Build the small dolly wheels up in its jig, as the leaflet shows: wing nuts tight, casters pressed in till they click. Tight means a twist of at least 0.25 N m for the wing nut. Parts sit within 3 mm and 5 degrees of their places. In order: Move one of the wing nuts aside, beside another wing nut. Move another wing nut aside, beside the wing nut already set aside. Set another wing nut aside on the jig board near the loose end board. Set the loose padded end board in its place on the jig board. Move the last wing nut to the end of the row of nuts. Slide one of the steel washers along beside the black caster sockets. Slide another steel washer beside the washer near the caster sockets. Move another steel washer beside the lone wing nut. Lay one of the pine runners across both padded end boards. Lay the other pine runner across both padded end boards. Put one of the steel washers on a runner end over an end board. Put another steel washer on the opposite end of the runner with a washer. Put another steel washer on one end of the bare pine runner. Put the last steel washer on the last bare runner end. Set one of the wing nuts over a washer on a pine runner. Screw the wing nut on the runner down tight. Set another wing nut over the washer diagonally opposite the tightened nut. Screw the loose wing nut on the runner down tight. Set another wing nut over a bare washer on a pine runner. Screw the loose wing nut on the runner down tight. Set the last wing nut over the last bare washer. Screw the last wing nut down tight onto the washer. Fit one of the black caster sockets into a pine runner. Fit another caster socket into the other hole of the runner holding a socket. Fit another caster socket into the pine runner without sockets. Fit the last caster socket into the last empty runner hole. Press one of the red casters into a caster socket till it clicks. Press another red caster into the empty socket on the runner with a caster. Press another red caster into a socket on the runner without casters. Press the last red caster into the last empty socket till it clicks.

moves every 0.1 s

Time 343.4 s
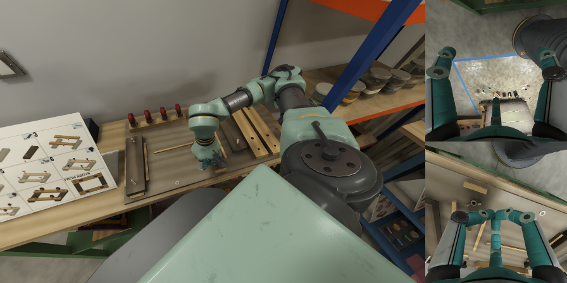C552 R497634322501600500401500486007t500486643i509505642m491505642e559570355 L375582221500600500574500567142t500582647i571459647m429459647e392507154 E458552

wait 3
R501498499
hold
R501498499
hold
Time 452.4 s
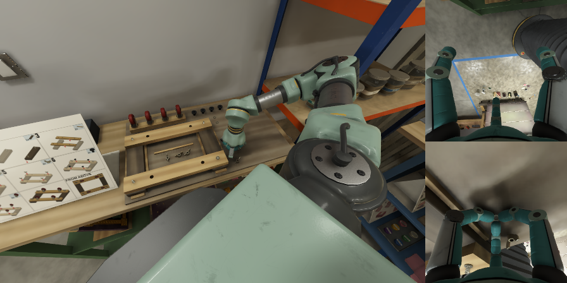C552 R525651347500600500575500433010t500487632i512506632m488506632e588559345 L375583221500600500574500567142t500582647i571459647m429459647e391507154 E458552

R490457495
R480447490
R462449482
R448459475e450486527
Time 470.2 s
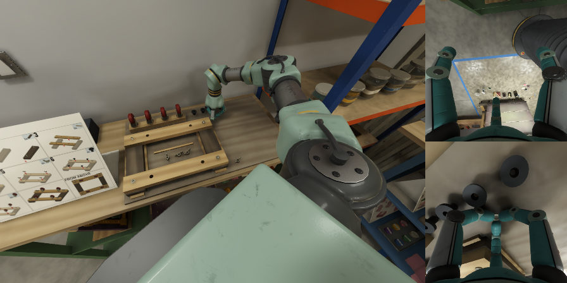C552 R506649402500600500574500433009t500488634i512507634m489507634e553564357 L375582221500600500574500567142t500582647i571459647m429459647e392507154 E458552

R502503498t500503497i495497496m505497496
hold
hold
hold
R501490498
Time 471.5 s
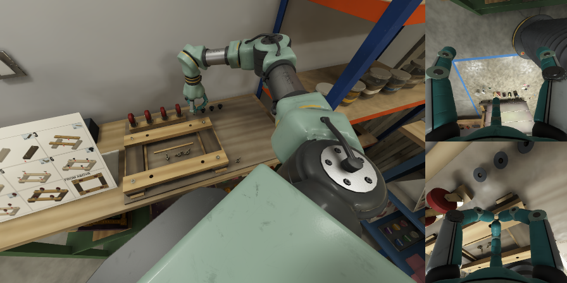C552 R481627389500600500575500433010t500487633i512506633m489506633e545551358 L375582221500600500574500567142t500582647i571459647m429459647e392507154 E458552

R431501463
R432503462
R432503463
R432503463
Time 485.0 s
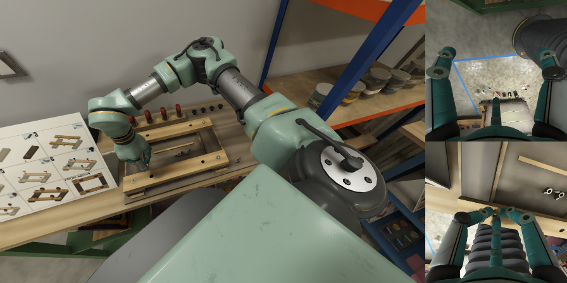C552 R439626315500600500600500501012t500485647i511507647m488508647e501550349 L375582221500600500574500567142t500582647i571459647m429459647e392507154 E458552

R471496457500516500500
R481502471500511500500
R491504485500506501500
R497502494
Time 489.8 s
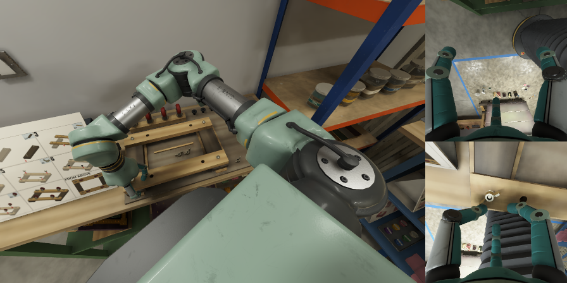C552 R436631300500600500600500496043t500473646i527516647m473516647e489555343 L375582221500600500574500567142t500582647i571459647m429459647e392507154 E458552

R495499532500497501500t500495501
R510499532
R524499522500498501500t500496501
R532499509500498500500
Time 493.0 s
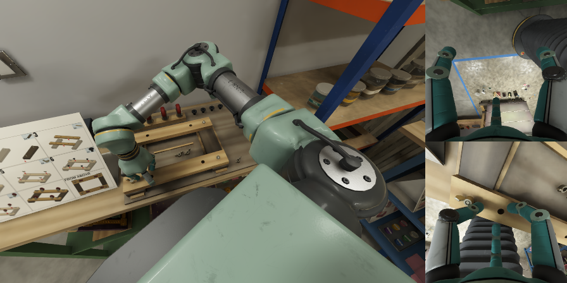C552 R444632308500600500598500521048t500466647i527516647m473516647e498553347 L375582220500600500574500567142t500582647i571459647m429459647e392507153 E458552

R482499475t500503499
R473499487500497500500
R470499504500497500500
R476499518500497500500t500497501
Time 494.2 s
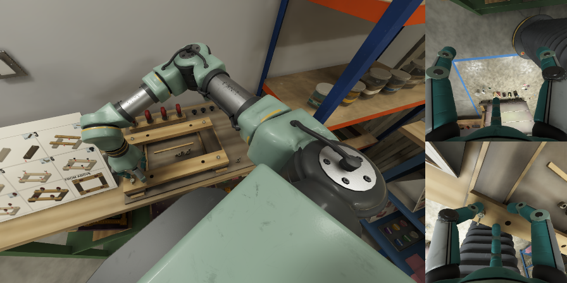C552 R435632311500600500596500527048t500466647i527516647m473516647e494553345 L375582221500600500574500567142t500582647i571459647m429459647e393507154 E458552

R502499500t500504499
R498500496t500504499
R494500492500501500500t500504499
R491500489500502500500t500504499
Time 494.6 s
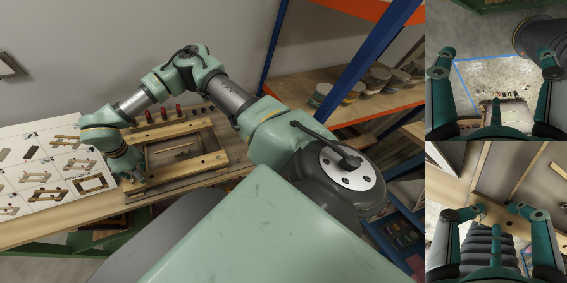C552 R434633310500600500596500527046t500469647i527516647m473516647e492553344 L375582221500600500574500567142t500582647i571459647m429459647e392507154 E458552

R491500489t500505500i496497500m504498500
R494500492t500512500i489494500m510494500
Rt500508500i492495500m508495500
Rt500512495i484491493m515491493
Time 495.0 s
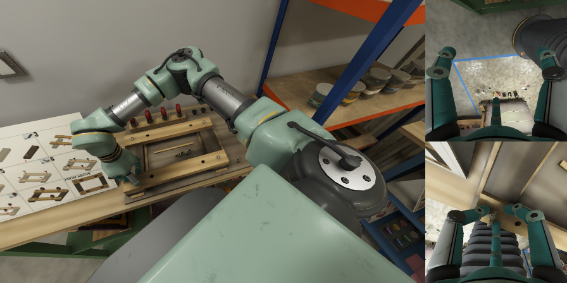C552 R432633307500600500597500526031t500478647i521512647m479513647e489554343 L375582221500600500574500567142t500582647i571459647m429459647e393507154 E458552

Rt500502500i497498500m503498500
Rt500510496i486492493m513492493
Rt500512495i486492492m514492492
Rt500509497i490494495m510494495
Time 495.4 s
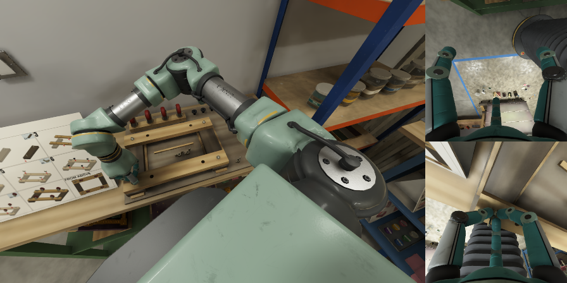C552 R432633307500600500597500526005t500487644i506503641m490507643e489554343 L375582221500600500574500567142t500582647i571459647m429459647e392507154 E458552

R502499500500504500500t500504499i499500500m505496498
R503499500500521500500i501500501m505495497
R504500499500542500500t500503498i500499500m506494496
R505500498500557500500t500506498i497498499m508493495
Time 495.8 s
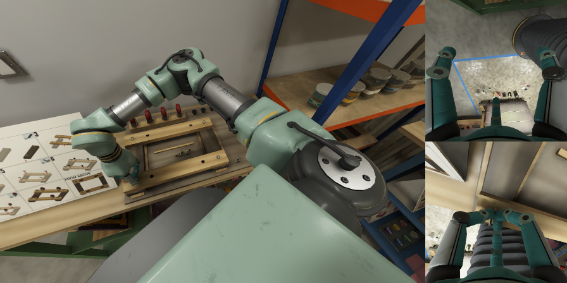C552 R432633307500600500600500505003t500488643i504503640m492508643e490555343 L375582221500600500574500567142t500582647i571459647m429459647e393507154 E458552

R505500498500563500500
R505500497500564500500t500503500i500500501m503494498
R505500497500564500500t500501500i503502502m500495499
R504500496500564500500t500499501i505503503m498496500
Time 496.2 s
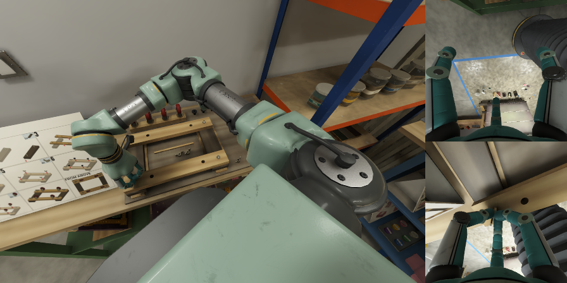C552 R433632305499600500576501435003t500488644i505503641m493509644e491560344 L375582221500600500574500567142t500582647i571459647m429459647e393507154 E458552

R504501496500564500500i505503503m496496501e502525498
R503501495500564499500t501500500i505503502m494497501e500525496
R502501495499564500500t500501500i504502502m495498502
R501501495499564500500m495498502
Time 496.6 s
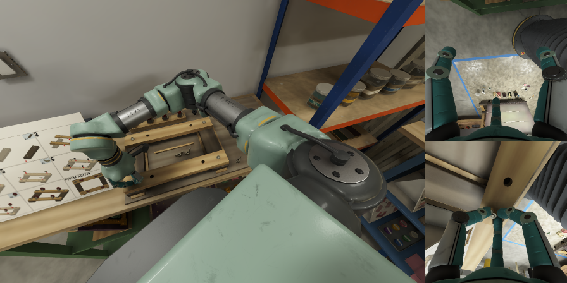C552 R433633304500600500510500400011t500483647i510506644m492509644e492568343 L375582221500600500574500567142t500582647i571459647m429459647e393507154 E458552

R500500495500563500500t500502499i502501501
R500500496500557499500t500502499m495498502
R500501497500550499500i501501501m494498502
R500501497499544500500
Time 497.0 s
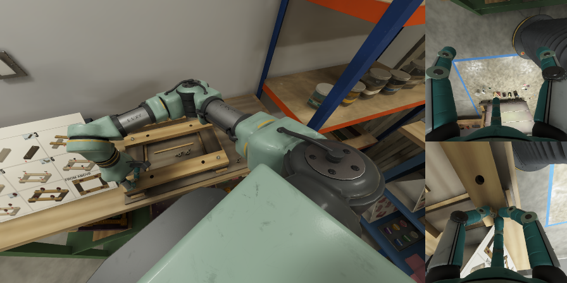C552 R432633303500600501444500417014t500481647i512507645m494511644e491574341 L375582221500600500574500567142t500582647i571459647m429459647e393507154 E458552

R500501497499539500500
R501501497499533500500i501501500
R501501497499525499500m490497503
R502501497499516499500
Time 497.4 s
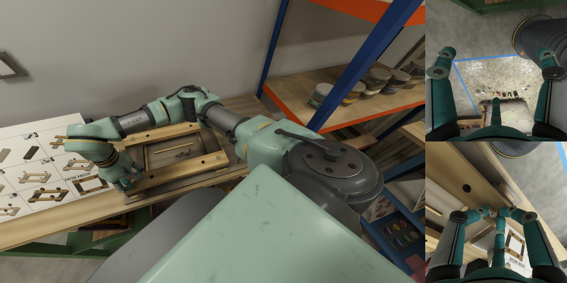C552 R431633303499600501416500446016t500479648i513508646m498512643e491578339 L375582220500600500574500567142t500582647i571459647m429459647e393507153 E458552

hold
hold
hold
R505501496499479500500m489498504
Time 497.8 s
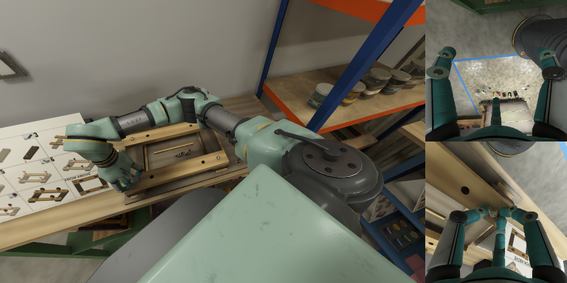C552 R430633303500600501413500451017t500479648i514508646m498513642e491578339 L375582220500600500574500567142t500582647i571459647m429459647e393507153 E458552

R507501497499459500500t500503499i502501500m487499504
R507501497500453500500t500500499i504502501m486500504
R506499499500463500500t500497499i506503501m487501503
R503488500500479500500m491501501
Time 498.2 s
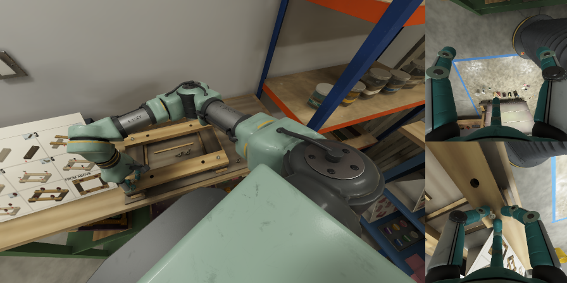C552 R432633303500600501445500417024t500479647i517510647m485512646e491574341 L375582221500600500574500567142t500582647i571459647m429459647e392507154 E458552

R504476503499490500500t500499500i501501500m497499501
R510471510500496500500t500501500
R520475520500496500500
R533489535500493500500m500499500
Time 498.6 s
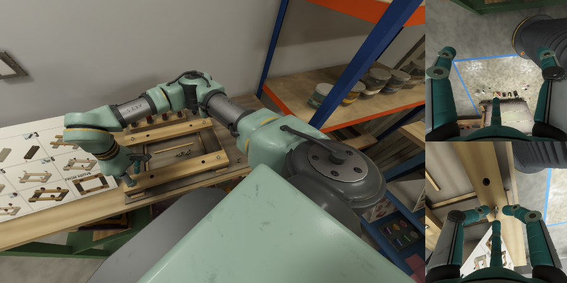C552 R435625306500600500453500412027t500479647i518511647m482511647e494568344 L375582221500600500574500567142t500582647i571459647m429459647e393507154 E458552

R543503547500491500500
R551514555500490500500
R553518557500489500500
R552518555500489500500
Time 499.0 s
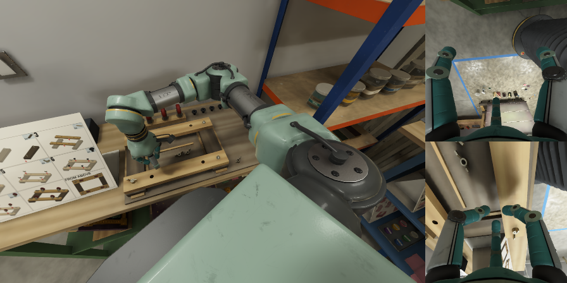C552 R450628323499600500464500407026t500479646i518511647m482510647e514567353 L375582221500600500574500567142t500582647i571459647m429459647e392507154 E458552

R548517551500489499500
R539513541500492499500
R529509530500494500500
R517505517
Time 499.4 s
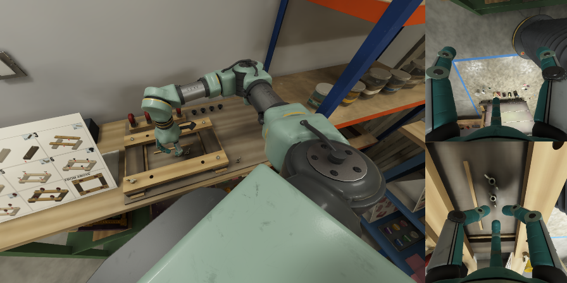C552 R465634339500600500475500403026t500479646i518511647m482510647e532567357 L375582220500600500574500567142t500582647i571459647m429459647e392507153 E458552

hold
hold
hold
hold
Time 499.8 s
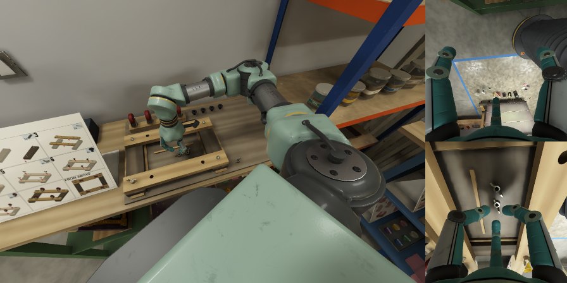C552 R466635341500600500476500403026t500479646i518511647m482510647e535568357 L375582221500600500574500567142t500582647i571459647m429459647e392507154 E458552

hold
hold
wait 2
R500505499500507500500
R500512499500514500500
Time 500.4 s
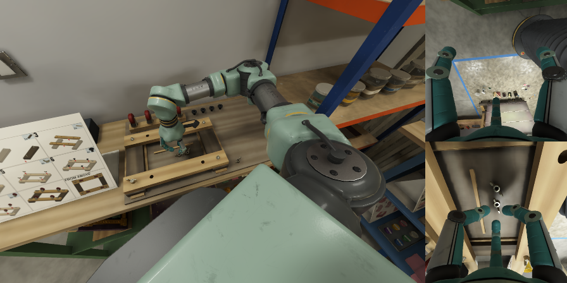C552 R466635341500600500474500403026t500479646i518511647m482510647e535568357 L375582221500600500574500567142t500582647i571459647m429459647e392507154 E458552

R501520499500515500500
R502525500500511500500
R501523500
R501518500
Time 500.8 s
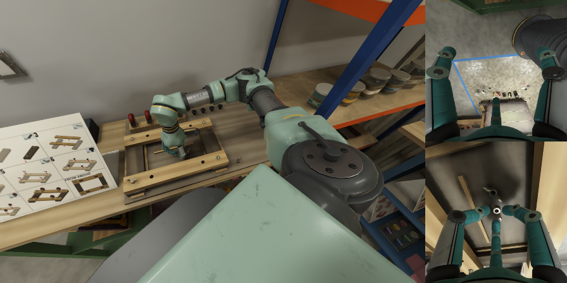C552 R466643341500600500460500408026t500479646i518511647m482510647e534574356 L375582221500600500574500567142t500582647i571459647m429459647e392507154 E458552

R501510500
hold
hold
Rt500504500i496498500m504498500
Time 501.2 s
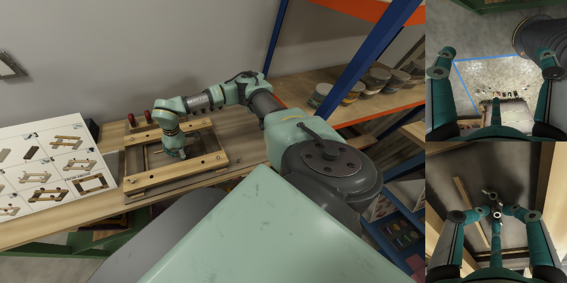C552 R466646341500600500460500408026t500479646i518511647m482510647e534575355 L375582221500600500574500567142t500582647i571459647m429459647e392507154 E458552

Rt500505500i496497500m505497500
Rt500505500i496497500
Rt500505500i495497500m506497499
Rt500505500i495497500m506497499
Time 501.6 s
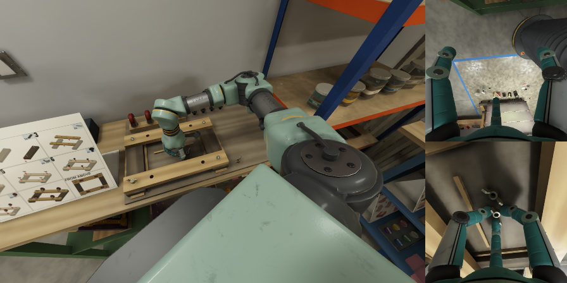C552 R466645341500600500460500408016t500484647i514508647m486508647e534575355 L375582221500600500574500567142t500582647i571459647m429459647e392507154 E458552

Rt500501500i499500500
Rt500499500m505497500
Rt500502499i497498499m502499499
Rt500506498i493495497m506497497
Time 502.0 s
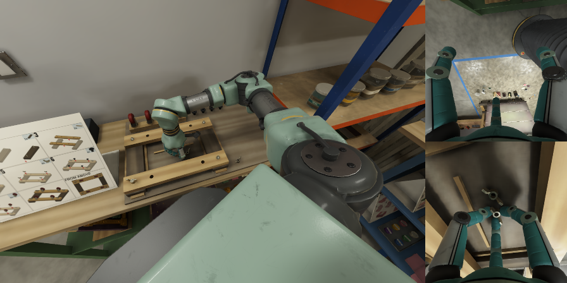C552 R466645341500600500460500408014t500485647i514508647m488506648e534575355 L375582221500600500574500567142t500582647i571459647m429459647e392507154 E458552

Rt500507497i491495496m506497496
Ri492495496
Rt500505498
R501499500
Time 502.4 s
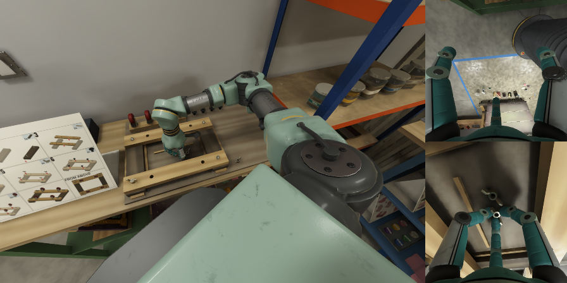C552 R466645341500600500460500408012t500486647i513508647m489506646e534575355 L375582221500600500574500567142t500582647i571459647m429459647e392507154 E458552

R501497500
R501494500
hold
R501495499
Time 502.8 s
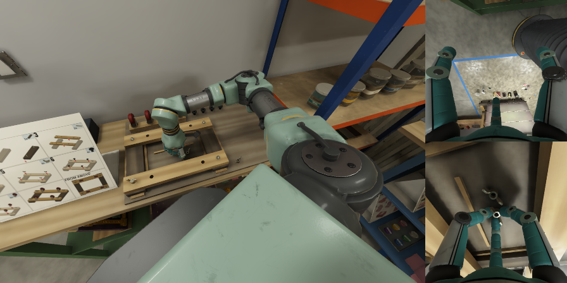C552 R466644341500600500460500408012t500486647i513508647m489506646e534575355 L375582221500600500574500567142t500582647i571459647m429459647e392507154 E458552

hold
hold
hold
R502489501
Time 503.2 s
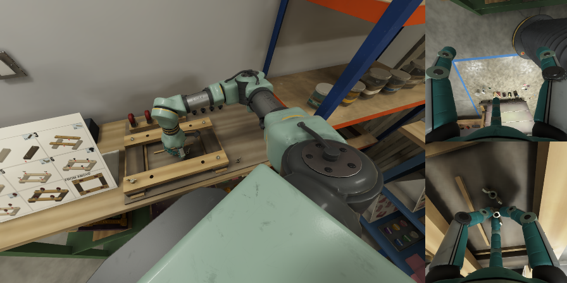C552 R466644340500600500460500408012t500486647i513508647m489506646e534574356 L375582221500600500574500567142t500582647i571459647m429459647e392507154 E458552

R504478505500498500500
R511468516500492500500
R519465528500485500500
R528471541500478500500
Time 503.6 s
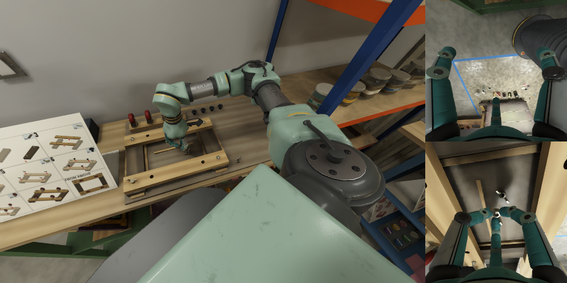C552 R470634347500600500471500404012t500486647i513508647m489506646e538568357 L375582221500600500574500567142t500582647i571459647m429459647e392507154 E458552

R535479551500473500500
R539487556500470500500i492495496m505498498
R539489558500469500500
R536490554500470500500
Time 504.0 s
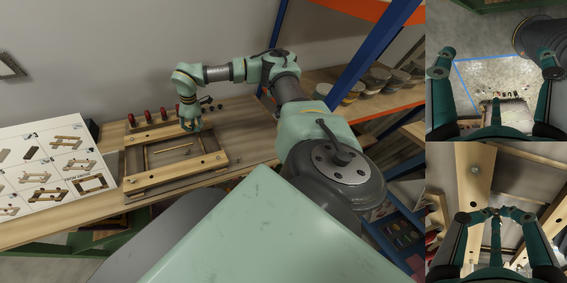C552 R483629366500600500506500400012t500486647i513508647m489506647e551560357 L375582221500600500574500567142t500582647i571459647m429459647e392507153 E458552

R532491549500473500500
R526493538501478500500
R519494528501484500500
R511496515501491500500
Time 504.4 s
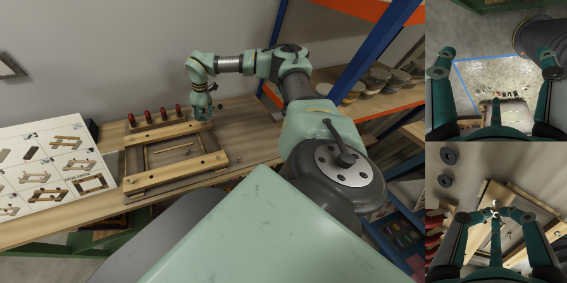C552 R491627379500600500530500405012t500486647i513508647m489506647e557557356 L375582221500600500574500567142t500582647i571459647m429459647e392507153 E458552

hold
hold
R501499499
hold
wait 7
